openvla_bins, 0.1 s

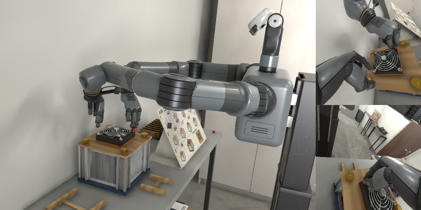R -102 85 1284, -6 95 29, 36 30 -88, 0, tips 16 43 122, 24 50 125, 6 46 122, -14 43 57. L -233 63 1172, -6 96 29, 13 29 -95, 19, tips 17 -21 124, 26 -71 126, 6 -44 75, -13 -41 66. Base. Camera 697, 6 -95 -29

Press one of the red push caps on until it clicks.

128 127 128 128 128 128 0 128 128 128 128 128 128 128 128 128 128 128 128 128 128 128 128 128 128 52 128 128 128 128 128 128 128 128 128 128 128 128 128 128 128
